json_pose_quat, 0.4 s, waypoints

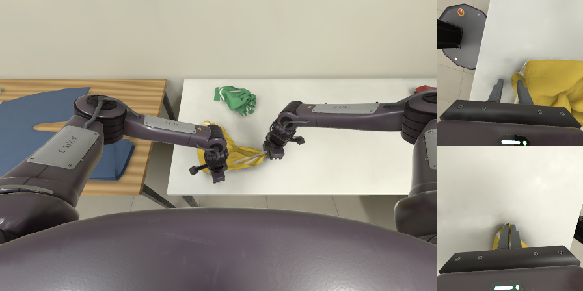R 462 -235 834, 0 0 -100, -100 -4 0, 3. L 372 11 815, 2 0 -100, 97 26 2, 30. Base. Head 0 60. Camera 123 -2 1524, 50 0 -87, 0 -100 0
{"right": {"position": [0.462, -0.235, 0.834], "rotation": [0.001, 0.720, -0.694, 0.000], "gripper": 0.003}, "left": {"position": [0.372, 0.011, 0.815], "rotation": [0.007, 0.609, 0.793, 0.008], "gripper": 0.030}, "base": [0.000, 0.000, 0.000], "head": [0.001, 1.048]}

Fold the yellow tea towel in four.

{"right": {"gripper": 0.005}, "left": {"position": [0.374, 0.011, 0.815], "rotation": [0.007, 0.609, 0.793, 0.007], "gripper": 0.023}, "head": [0.001, 1.051]}
